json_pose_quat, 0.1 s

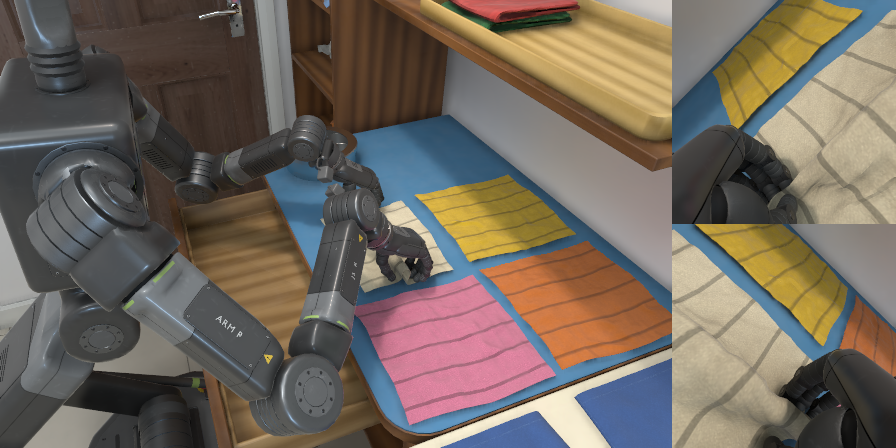R 497 -104 774, 2 0 -100, 99 12 2, 20, tips 16 32 122, 21 66 124, 4 69 125, -13 70 122, -28 72 109. L 504 102 773, 2 0 -100, -99 16 -2, 0, tips 17 -47 118, 21 -60 124, 4 -61 123, -13 -65 122, -28 -66 109. Base. Camera 150 -773 1470, 25 75 -61, 94 -34 -3
{"right": {"position": [0.497, -0.104, 0.774], "rotation": [0.007, 0.664, 0.747, 0.007], "gripper": 0.020, "thumb": [0.016, 0.032, 0.122], "index": [0.021, 0.066, 0.124], "middle": [0.004, 0.069, 0.125], "ring": [-0.013, 0.070, 0.122], "little": [-0.028, 0.072, 0.109]}, "left": {"position": [0.504, 0.102, 0.773], "rotation": [0.007, -0.646, 0.763, -0.008], "gripper": 0.000, "thumb": [0.017, -0.047, 0.118], "index": [0.021, -0.060, 0.124], "middle": [0.004, -0.061, 0.123], "ring": [-0.013, -0.065, 0.122], "little": [-0.028, -0.066, 0.109]}, "base": [0.000, 0.000, 0.000]}

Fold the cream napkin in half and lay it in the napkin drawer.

{"right": {"position": [0.496, -0.104, 0.773], "gripper": 0.005, "thumb": [0.016, 0.042, 0.120], "index": [0.020, 0.059, 0.123], "middle": [0.004, 0.066, 0.124], "ring": [-0.013, 0.064, 0.122], "little": [-0.027, 0.066, 0.109]}, "left": {"gripper": 0.003, "thumb": [0.016, -0.038, 0.122], "index": [0.021, -0.057, 0.124], "middle": [0.004, -0.060, 0.124], "ring": [-0.013, -0.058, 0.122], "little": [-0.028, -0.060, 0.109]}}
